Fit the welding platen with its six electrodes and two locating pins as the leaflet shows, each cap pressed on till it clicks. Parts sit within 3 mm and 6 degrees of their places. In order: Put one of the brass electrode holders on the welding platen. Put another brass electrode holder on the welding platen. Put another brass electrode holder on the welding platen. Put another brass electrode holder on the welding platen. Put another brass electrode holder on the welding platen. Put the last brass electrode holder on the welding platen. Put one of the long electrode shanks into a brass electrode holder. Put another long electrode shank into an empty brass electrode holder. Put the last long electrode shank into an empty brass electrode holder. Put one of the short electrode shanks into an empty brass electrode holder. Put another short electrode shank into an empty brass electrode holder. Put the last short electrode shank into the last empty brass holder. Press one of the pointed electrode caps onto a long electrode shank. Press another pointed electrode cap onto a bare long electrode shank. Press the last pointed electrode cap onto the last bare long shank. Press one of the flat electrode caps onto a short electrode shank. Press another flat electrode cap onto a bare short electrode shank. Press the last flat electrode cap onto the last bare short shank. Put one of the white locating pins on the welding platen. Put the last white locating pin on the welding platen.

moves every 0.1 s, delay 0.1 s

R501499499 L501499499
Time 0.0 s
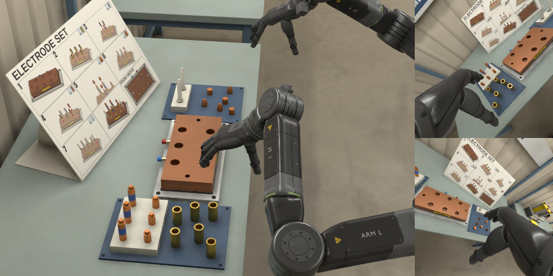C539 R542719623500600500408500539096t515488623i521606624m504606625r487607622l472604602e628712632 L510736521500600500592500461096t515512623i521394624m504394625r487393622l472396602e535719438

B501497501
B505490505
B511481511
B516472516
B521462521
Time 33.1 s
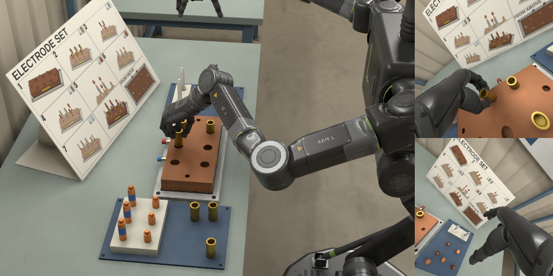C539 R491719673500600500401500511096t515488623i524605624m506606625r490540566l478539559e571713707 L475777601499600504599501489017t516470624i524438626m506438625r490457556l478458551e535742525

L501504499
L501504499
L501504499
L501503499
L501503499
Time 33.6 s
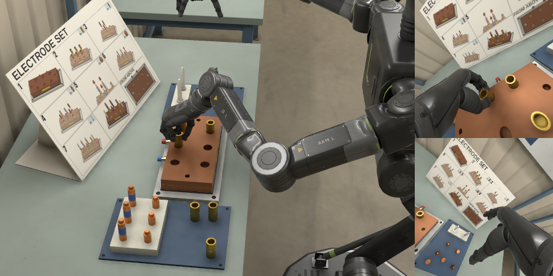C539 R491719673500600500401500511096t515488623i524605624m506606625r490540566l478539559e571713707 L475780601499600504599501489017t516470624i524438626m506438625r490457556l478458551e535743525

L501503499
L501503499t501492498i499504499m500504499
L501502499t501500500i500501500m500501500
Lt500501500i500499500m500499500
L501499499t500501500i500498500m500498500
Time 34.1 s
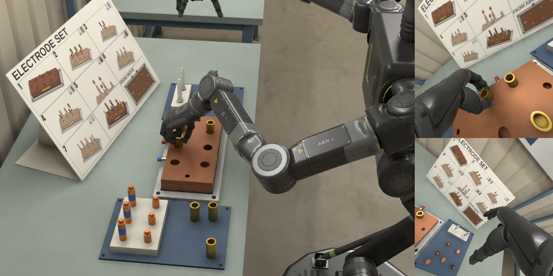C539 R491719673500600500401500511096t515488623i524605624m506606625r490540566l478539559e571713707 L475782601499600504599501489019t516472625i524437626m506438626r490457556l478458551e536744525

Lt500501500i500498500m500497500
Lt500502500i500497500m500497500
Lt500506500i500494500m500493500r500502503l500502503
Lt500504500r500503504l500501503
Lm500496500r500500505l501502506
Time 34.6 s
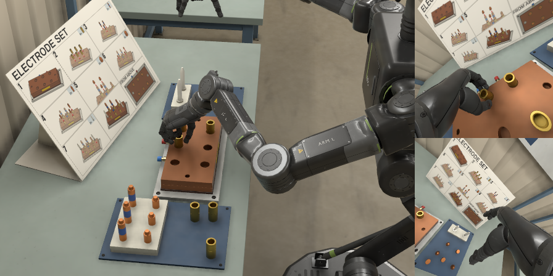C539 R491719673500600500401500511096t515488623i524605624m506606625r490540566l478539559e571713707 L475782601499600504599501489031t515476625i524430626m506430626r490459558l478459553e536744525

Lr500500503l501500504
L501499498r500500502l500500503
Lr500500502l500500502
Lr500500502
Lr500500502
Lr500500502l500500501
L501498499r500500502
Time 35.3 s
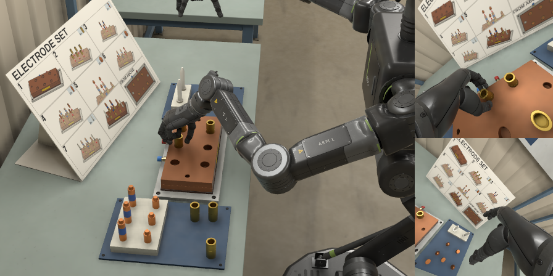C539 R491719673500600500401500511096t515488623i524605624m506606625r490540566l478539559e571713707 L476782601499600504599501489032t515477625i524429626m506429626r490459564l478460558e536744525

L501492499
L501483499r500501501l501501501
L501471498r500501501
L501464494
L505465479e496484482
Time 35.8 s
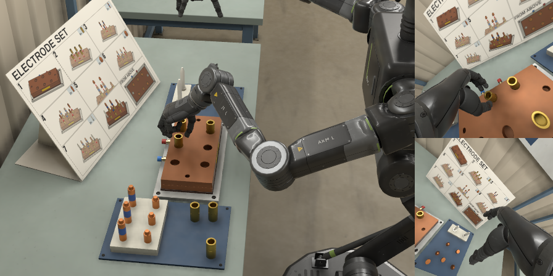C539 R491719673500600500401500511096t515488623i524605624m506606625r490540566l478539559e571713707 L476772600499600504599501489032t515476625i524429626m506429626r490460566l479461560e534740525

L509472461
L512482448499500499500
L514489443
L514495443
L514499442e520499450
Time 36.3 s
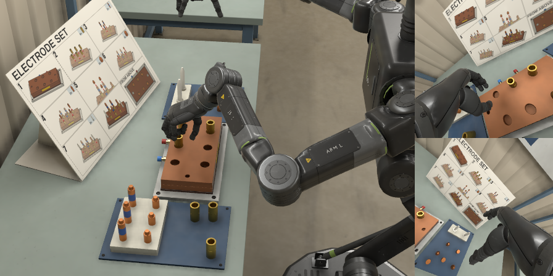C539 R491719673500600500401500511096t515488623i524605624m506606625r490540566l478539559e571713707 L481764577499600503599501489032t515476625i524429626m506429626r490460566l479461560e538738503

L514501443499500500500e524497450
L514502444e527496452
L514504443499500499500
L514506443499500499500
L513506443
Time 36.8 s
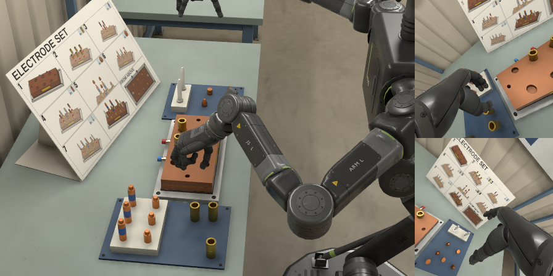C539 R491719673500600500401500511096t515488623i524605624m506606625r490540566l478539559e571713707 L488765548500600502599501489032t515476625i524429626m506429626r490460566l479461560e553736478

L514508443499500500500
L514510445
L513512446499500499500
L512515448
L512517451
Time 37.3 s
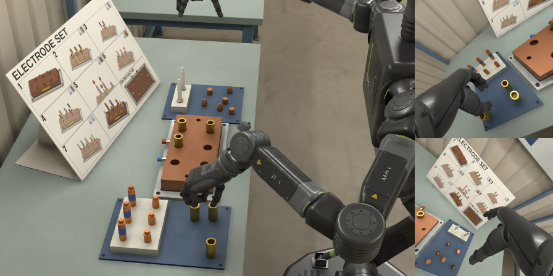C539 R491719673500600500401500511096t515488623i524605624m506606625r490540566l478539559e571712707 L495771520500600500599500489032t515476625i524429626m506429626r490460566l479461560e574730460

L511518459
L509518467
L505515482
L501511497
hold
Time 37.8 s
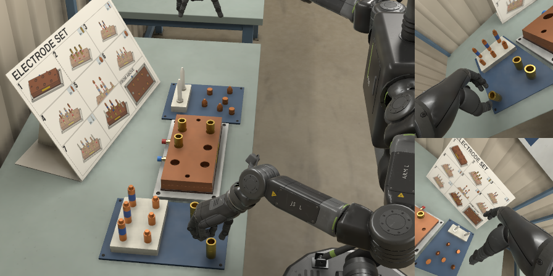C539 R491719673500600500401500511096t515488623i524605624m506606625r490540566l478539559e571712707 L498780506500600501599500489032t515476625i524429626m506429626r490460566l479461560e584725455

hold
L501499501
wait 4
L501499501
hold
L501498501
hold
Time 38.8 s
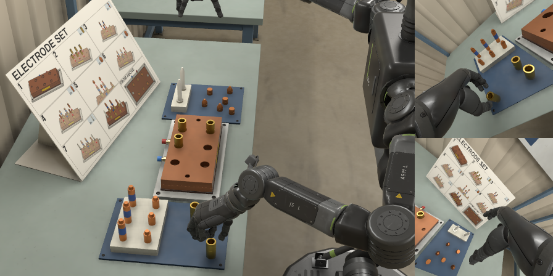C539 R491719673500600500401500511096t515488623i524605624m506606625r490540566l478539559e571712707 L498781507500600500599500489032t515476625i524429626m506429626r490460566l479461560e584726455

hold
hold
L500506501
L500513501
L501518501
L501516501t500497500i500505500m500504500
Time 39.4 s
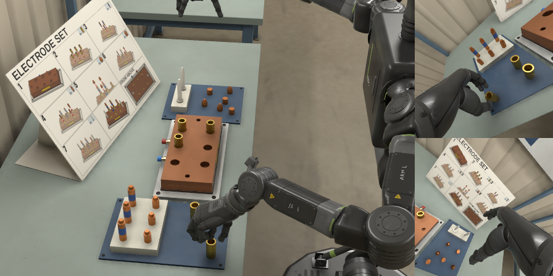C539 R491719673500600500401500511096t515488623i524605624m506606625r490540566l478539559e571712707 L498784507500600500599500489032t515476625i524429626m506429626r490460566l479461560e584727456

L501513500t500495500i500507500m500506500
L501508500t499495500i500507500m500506500e499499500
L501503500499500501500t499495500i500507500m500506500
Lt500495500i500507500m500506500
Lt500500499i499502499m500506499
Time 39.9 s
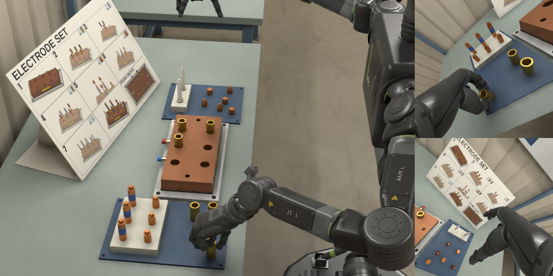C539 R491719673500600500401500511096t515488623i524605624m506606625r490540566l478539559e571713707 L498789507500600500599500489020t515472625i524437626m506436626r490460566l479461560e583728456

Lt500495498i499504498m500503498
Lt501488496i498507497m500504497r500500498l500500498
L501495501t501484496m500504498r500500497l501500497
L501488501t501486497
L501478507i499507498r500500497l501499497
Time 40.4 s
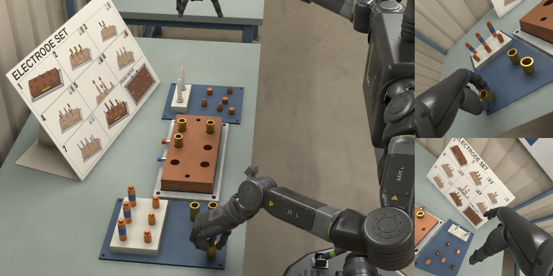C539 R491719673500600500401500511096t515488623i524605624m506606625r490540566l478539559e571713707 L498788508500600500599500489017t515471624i524439626m507438625r490460564l479461557e583727456

L501471515t501488497m499506498r500500497
L500468529t501487496m499506497l500500498
L500470541501500500500t501485496i498509498m499507497r500500497l500500498
L500474552t501483495i498510497m500508497l500500498
L500478555m500508497r500499497l500499498
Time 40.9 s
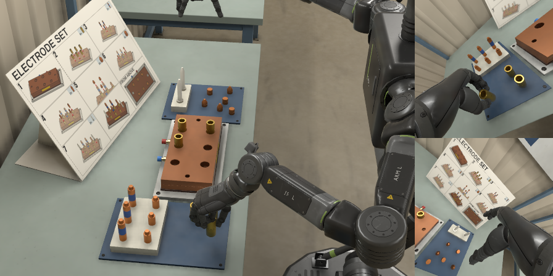C539 R491719673500600500401500511096t515488623i524605624m506606625r490540566l478539559e571712707 L498775520500600501599500489017t515470624i524439626m506438625r490460560l479460554e574731460

L500482557500500501500l500499498
L501486557r500499498e460515535
L501489557e460512539
L501490558r500499499l500499499e461511543
L501493559e464512546
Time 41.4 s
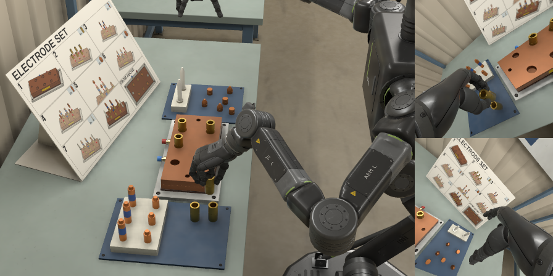C539 R491719673500600500401500511096t515488623i524605624m506606625r490540566l478539559e571712707 L497768549499600501599501489017t515470624i524439626m506438625r490459557l478459552e554739479

L501495558e467508549
L501497558500500501500r499499499e471507550
L501499558e475505551
L501503556
L501506554
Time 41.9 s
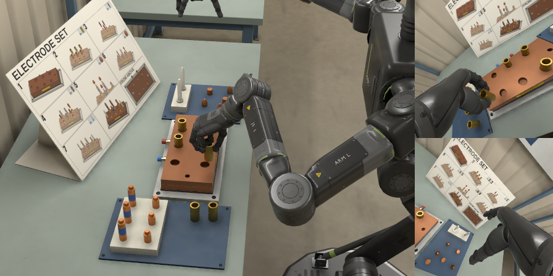C539 R491719673500600500401500511096t515488623i524605624m506606625r490540566l478539559e571712707 L497767579498600500599502489017t515470624i524439626m506438625r490458556l478458551e539742505

L501510549
L501513541
L501514527
L501511509
L501507497
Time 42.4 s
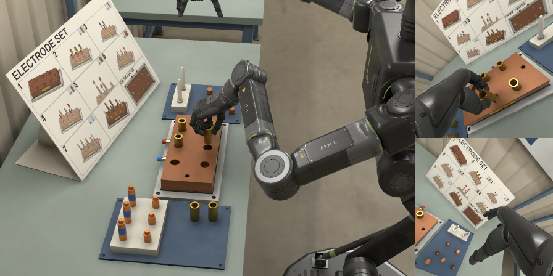C539 R491720673500600500401500511096t515488623i524605624m506606625r490540566l478539559e571712707 L496774600499600500599501489017t515470624i524439626m506438625r490458556l478458551e537746521

hold
hold
L501498500501500500500
hold
L501499499
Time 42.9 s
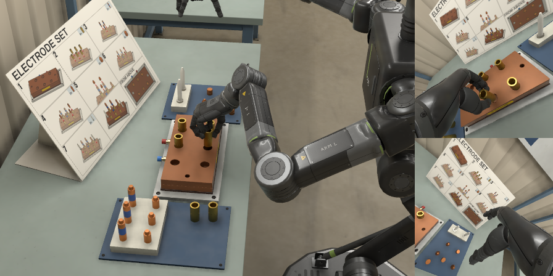C539 R491719673500600500401500511096t515488623i524605624m506606625r490540566l478539559e571712707 L496775599498600501599502489017t515470624i524439626m506438625r490458556l478458551e537746520

L500501498501500500500
L500503498502500500500
L500503498
L501503499
L501503499
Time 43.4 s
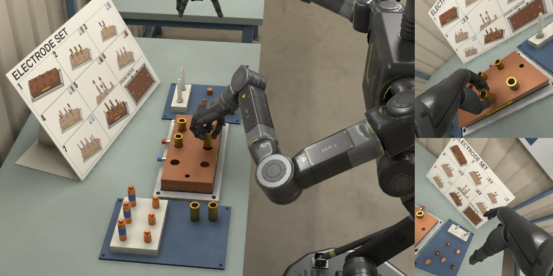C539 R491719673500600500401500511096t515488623i524605624m506606625r490540566l478539559e571712707 L496777599498600503599502489017t515470624i524439626m506438625r490458556l478458551e538748519

L501504499
L500504499
L500504499e500499499
L501504499
L501503499
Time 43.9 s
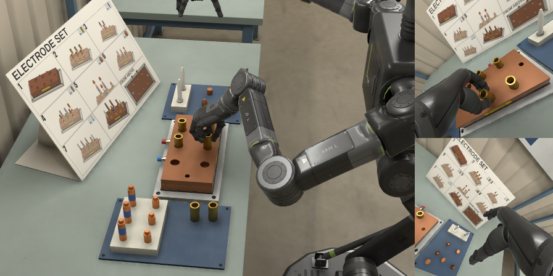C539 R491719673500600500401500511096t515488623i524605624m506606625r490540566l478539559e571712707 L496779599498600503599502489017t515470624i524439626m506438625r490458556l478458551e538748519

L501504499
L501504499t501487497i499507498m500506498r500499500
Lt500496499i500502499m500502499r500499500
L501501499t500501500i500499500m500499500r500501500
Lt500501500i500498500m500499500r500501500
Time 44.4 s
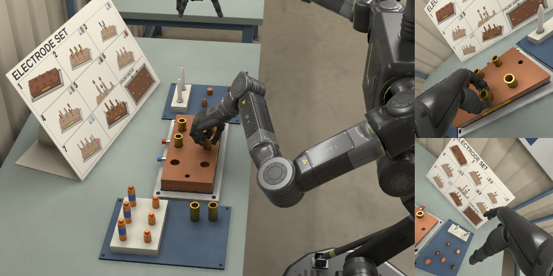C539 R491719673500600500401500511096t515488623i524605624m506606625r490540566l478539559e571712707 L496782599498600503599502489018t514471625i524439626m506438626r490457556l478458551e539749519

Lt500501500i499498500m500498500
Lt500502500i500498500m500498500
Lt500505500i500493500m500494500r500500501l500501501
Lt501506500i500493500m500493500r500502503
Lt501503500m500495500r500501506l501502505
